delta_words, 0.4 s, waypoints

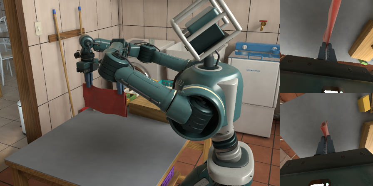R -252 450 1325, -1 100 0, 51 0 86, 6. L -94 452 1233, 1 100 0, 50 -1 86, 6. Base. Camera 693, 0 35 94, 100 1 0

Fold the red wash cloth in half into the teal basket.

R right 0 open 1 L right 0 open 1 B495489501
